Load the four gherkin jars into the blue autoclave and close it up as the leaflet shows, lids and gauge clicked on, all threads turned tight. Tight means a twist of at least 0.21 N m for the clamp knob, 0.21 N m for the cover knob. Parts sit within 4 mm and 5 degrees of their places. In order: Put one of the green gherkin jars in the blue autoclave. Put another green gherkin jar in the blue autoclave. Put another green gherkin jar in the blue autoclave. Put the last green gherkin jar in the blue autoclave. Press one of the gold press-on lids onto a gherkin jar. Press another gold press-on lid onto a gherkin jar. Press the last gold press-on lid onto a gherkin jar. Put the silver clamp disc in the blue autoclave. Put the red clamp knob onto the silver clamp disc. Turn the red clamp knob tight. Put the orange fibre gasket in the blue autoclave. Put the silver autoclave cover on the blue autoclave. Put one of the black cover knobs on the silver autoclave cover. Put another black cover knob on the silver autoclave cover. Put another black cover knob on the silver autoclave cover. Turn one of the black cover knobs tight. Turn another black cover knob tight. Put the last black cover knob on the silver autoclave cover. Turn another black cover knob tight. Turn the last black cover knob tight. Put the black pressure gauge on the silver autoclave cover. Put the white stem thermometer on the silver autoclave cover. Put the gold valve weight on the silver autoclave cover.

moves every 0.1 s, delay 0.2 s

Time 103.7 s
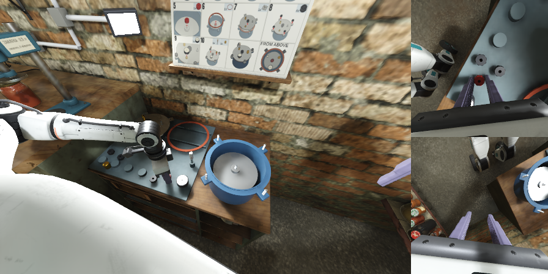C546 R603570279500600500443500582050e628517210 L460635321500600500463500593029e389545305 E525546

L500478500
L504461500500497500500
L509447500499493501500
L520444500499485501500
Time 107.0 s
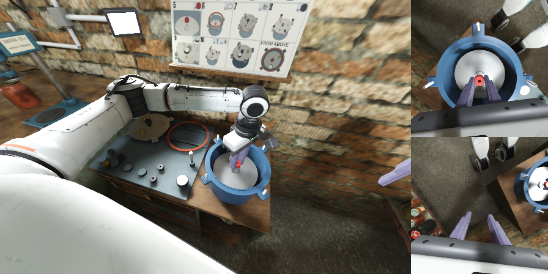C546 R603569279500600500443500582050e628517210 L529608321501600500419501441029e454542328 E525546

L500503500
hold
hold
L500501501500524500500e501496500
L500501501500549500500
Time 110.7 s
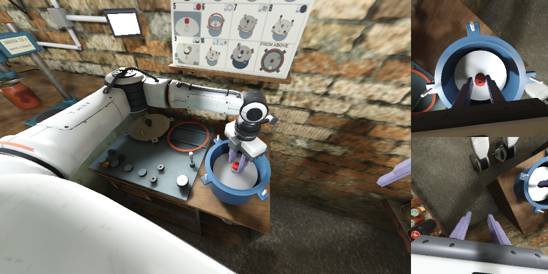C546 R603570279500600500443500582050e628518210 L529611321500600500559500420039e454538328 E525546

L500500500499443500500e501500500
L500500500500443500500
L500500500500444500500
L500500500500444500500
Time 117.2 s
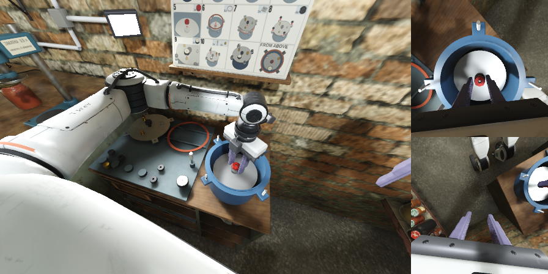C546 R603570279500600500443500582050e628518210 L529611320500600501575500434039e454538328 E525546

L500500500500443500500
L500500500500443500500e501500500
L500500500500444500500
L500500500500444500500
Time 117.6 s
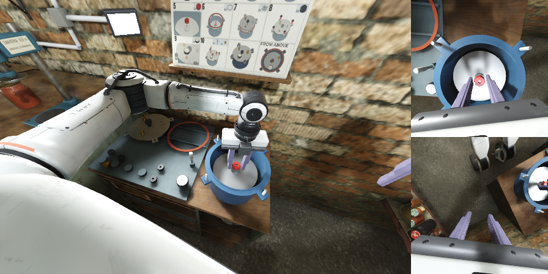C546 R603570279500600500443500582050e628517210 L529611321500600500599500512039e454538328 E525546

L500500500500444500500
L500500500500444500500e500500500
L500500500499443500500
L500500500499443500500
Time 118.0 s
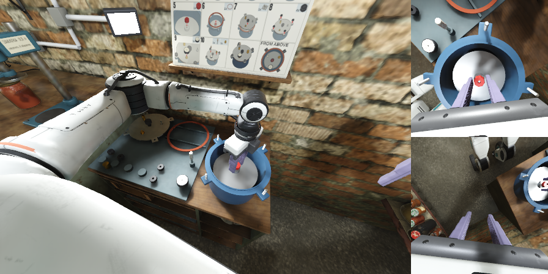C546 R603569279500600500443500582050e628517210 L529611321500600501557499582039e454539328 E525546

L500500500500444500500e499501500
L500500500500444500500
L500500500500444500500
L500500500499444500500
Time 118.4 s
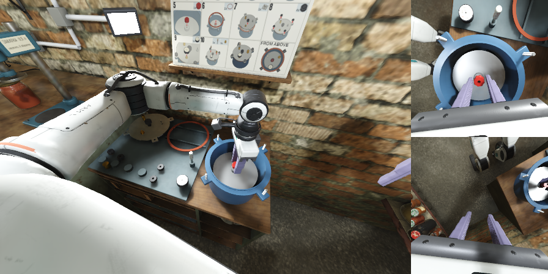C546 R603569279500600500443500582050e628517210 L529610321500600501476500597039e454540328 E525546

L500500500499444500500e500501500
L500500500500443500500
L500500500500443500500
L500500500500444500500
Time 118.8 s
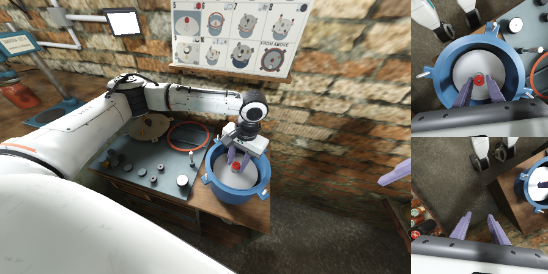C546 R603569279500600500443500582050e628517210 L529610321500600500411500546039e454541328 E525546

L500500500500444500500e499501500
L500500499499444500500
L500500500499444499500
L500501500500447500477
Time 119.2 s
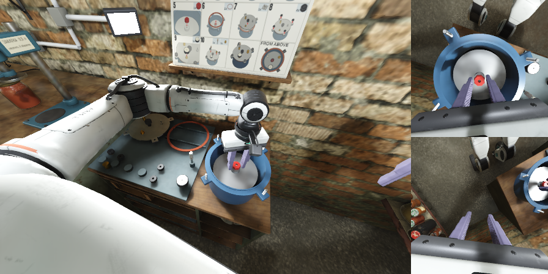C546 R603569279500600500443500582050e628517210 L529610321500600500406500465039e454542327 E525546

L500500500500467500500
L500500500500488500500
hold
hold
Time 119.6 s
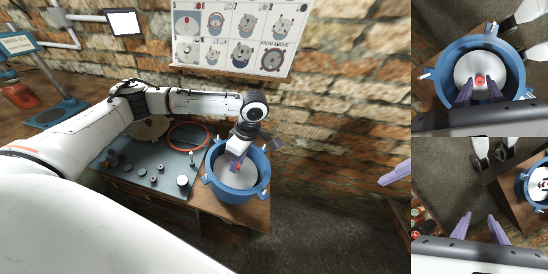C546 R603569279500600500443500582050e628517210 L529610321500600500436500424032e454544327 E525546

hold
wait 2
L500500501500524500500e499494501
L500500501501547500500
L500500501501555500500
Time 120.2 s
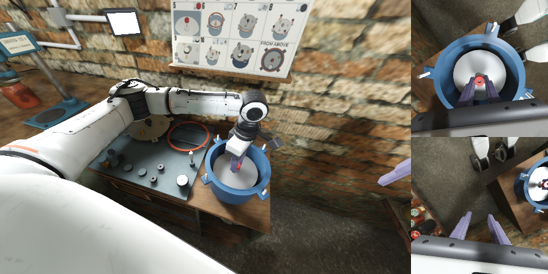C546 R603569279500600500443500582050e628517210 L529610320500600500426500433028e454543327 E525546

L500500501501556500500
L500500501501557500500e498494501
L500500501501557499500
L500500501501556499500
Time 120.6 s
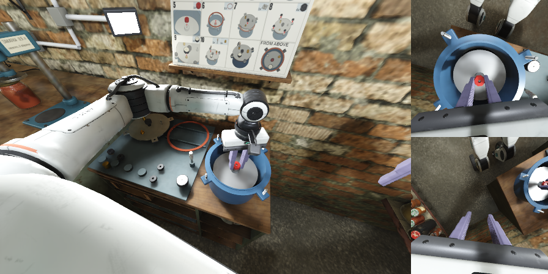C546 R603569279500600500443500582050e628517210 L529610320500600500400500500028e454542328 E525546

L500500501501556499500
L500500501501557499500e499496500
L499500501501557499500
L499500501500556499500
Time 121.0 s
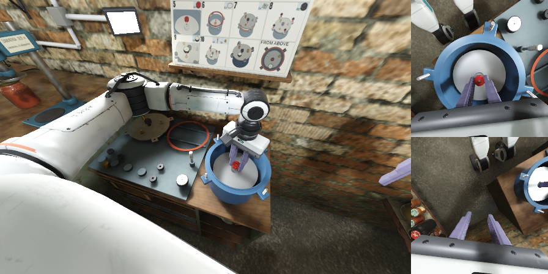C546 R603569279500600500443500582050e628517210 L529611320500600500442500581028e454541328 E525546

L499500501500556499500
L499500501500557499500e498495501
L499500501500557500500
L499500501500556500500
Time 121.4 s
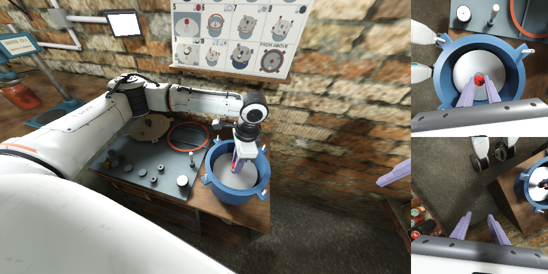C546 R603570279500600500443500582050e628518210 L529611320500600500523500597028e454540328 E525546

L499500501500556500500
L499500501500556500500e500498500
L499500502500556500500
L499500502500557500500
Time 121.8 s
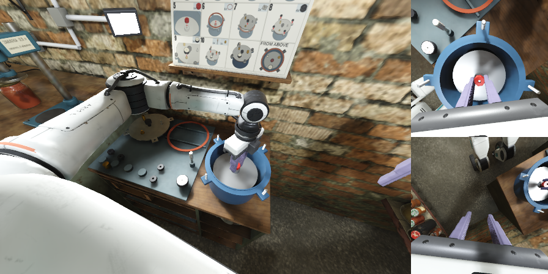C546 R603570279500600500443500582050e628518210 L529611320500600500588500548028e454539328 E525546

L500500502501557500500e500496500
L500500502501556500500
L500500502501556500500
L500500502501556499500
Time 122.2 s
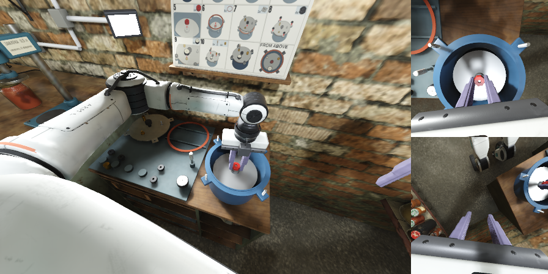C546 R603571279500600500443500582050e628518210 L529612320500600500597500476028e454539328 E525546

L500500502501556499500
L500500502501557499500e498495501
L500500501500553499511
L500500501500533499500
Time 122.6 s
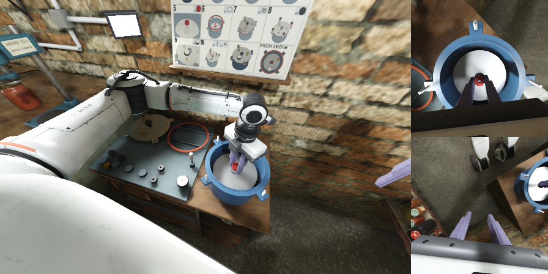C546 R603570279500600500443500582050e628518210 L529612320500600500537500407028e455537328 E525546

hold
hold
L501500501500500499500
L501500500
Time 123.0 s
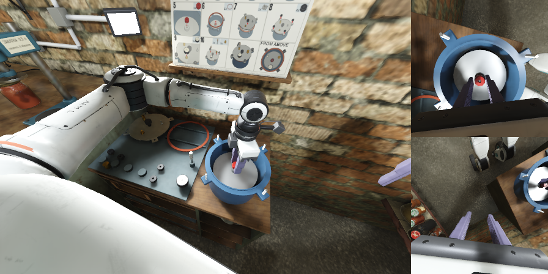C546 R603569279500600500443500582050e628517210 L529611321500600500508500400039e455536328 E525546

L500500500500496500500
L500500499500476500500
L500500500500455500500
L500500500500445500500e500500500
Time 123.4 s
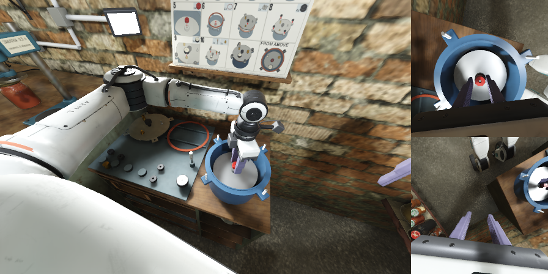C546 R603569279500600500443500582050e628517210 L529611321500600500523500403039e454537328 E525546

L500500500499443500500
L500500499499443500500
L500500500500443500500
L500500500500443500500e500501500
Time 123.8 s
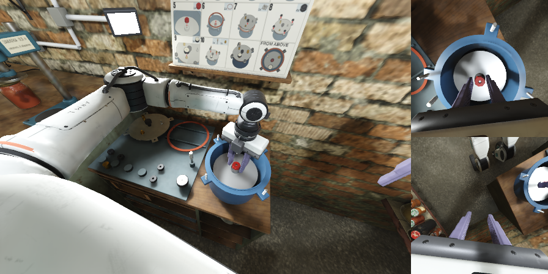C546 R603569279500600500443500582050e628517210 L529611321500600500588500452039e454538328 E525546

L500500500500443500500
L500500500500443500500e500500500
L500500500499443500500
L500500500499443500500
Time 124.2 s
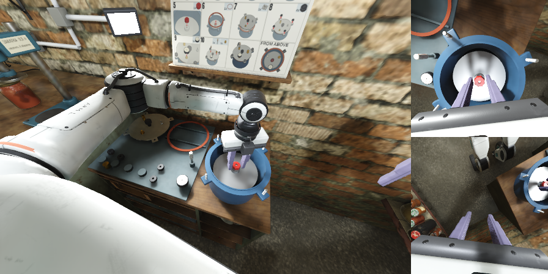C546 R603569279500600500443500582050e628517210 L529611321500600500594499535039e454538328 E525546

L500500500500442500500e499501500
L500500500500443500500
L500500500500443500500
L500501500499443500500e500500500
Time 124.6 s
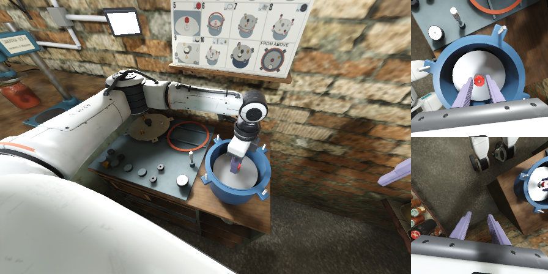C546 R603569279500600500443500582050e628517210 L529611321501600501535499594039e454539328 E525546

L500500500499443500500
L500500500499443500500
L500500500500443500500
L500500500500443500500
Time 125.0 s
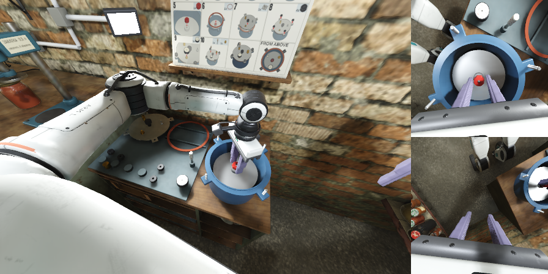C546 R603570279500600500443500582050e628517210 L529611321501600500452500588039e454540328 E525546

L500500500499443500500e499501500
L500500500499443500500
L500500500500446500477
L500500500500466500500
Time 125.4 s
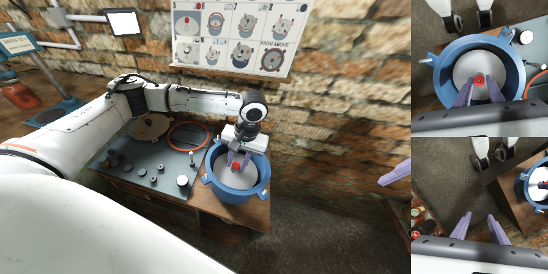C546 R603570279500600500443500582050e628517210 L529611321500600500402500521039e454541328 E525546

L500500500
hold
L500500500500500500500
hold
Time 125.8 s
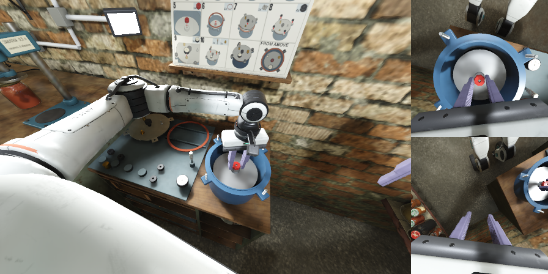C546 R603570279500600500443500582050e628517210 L529611321500600500400500492028e454542327 E525546

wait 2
L500500500500523500500
L500500500500546500500
L500500500500555500500e499494501
L499500500500555500500
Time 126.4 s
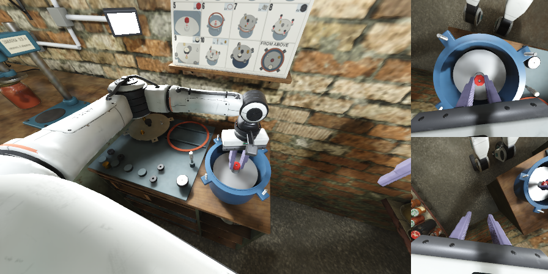C546 R603570279500600500443500582050e628517210 L529611321500600500401500515028e454542327 E525546

L499500500501555500500
L499500500501556500500
L499500500501556500500e500497500
L499500500501555500500
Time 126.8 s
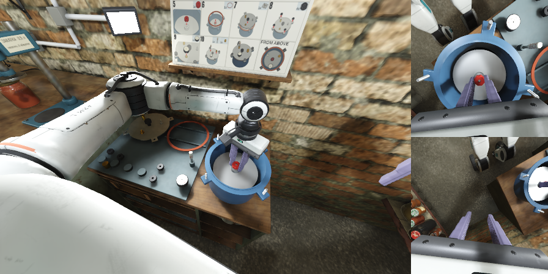C546 R603569279500600500443500582050e628517210 L529610320500600500444500583028e454540328 E525546

L498500501501555500500
L498500501501556500500e497495501
L498500501501556500500
L498500502501555500500
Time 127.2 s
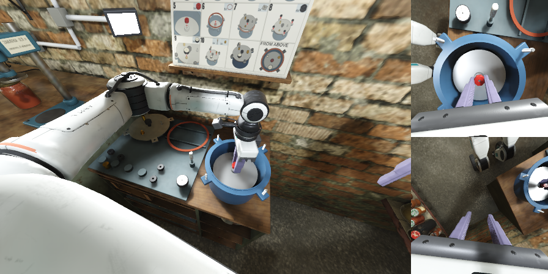C546 R603570279500600500443500582050e628517210 L529611320500600500513500599028e454540328 E525546

L499500502501555499500
L499500502501555499500e499497500
L499500502501555499500
L499500502501554499500
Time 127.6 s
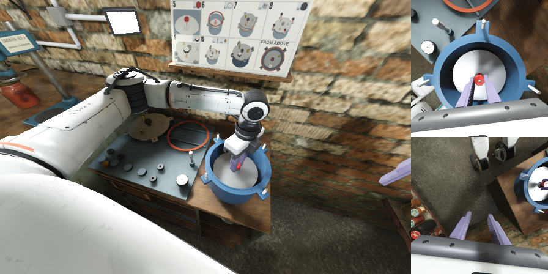C546 R603569279500600500443500582050e628517210 L529610320500600500582500557028e455538328 E525546

L499500503501548499500
L500500503501540499500e498495501
L500500503501536499500
L500500503501533499500
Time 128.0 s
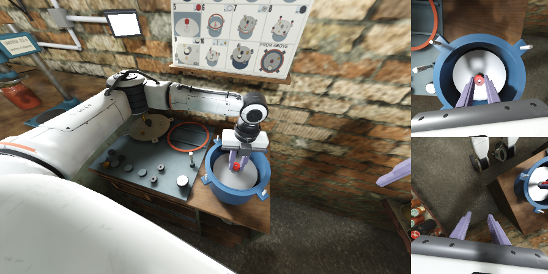C546 R603570279500600500443500582050e628518210 L529611320500600499597500476028e455538328 E525546

L500500502501521499500
hold
L501500502501503499500
hold
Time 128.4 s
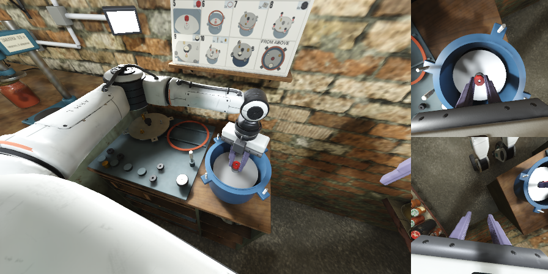C546 R603568279500600500443500582050e628517210 L529610320500600500583500444027e455536328 E525546

hold
L501500502501501499511
hold
hold
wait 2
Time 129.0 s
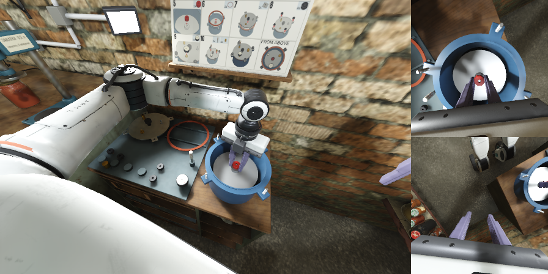C546 R603568279500600500443500582050e628517210 L529610320500600500581500442027e455536328 E525546

L500500501
L500500500500500500500
L500500500
hold
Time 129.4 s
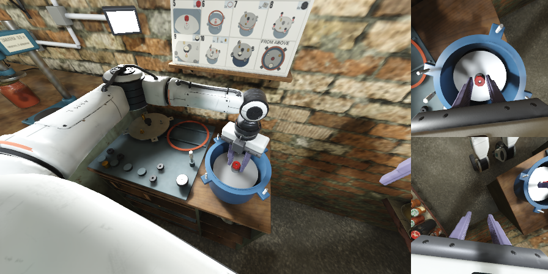C546 R603568279500600500443500582050e628517210 L529610321500600500581500442038e454536328 E525546

hold
L500486500
L499470501500498500495
L494455505500490500500
L487450510500482500500
L480460516500471500500e480477500
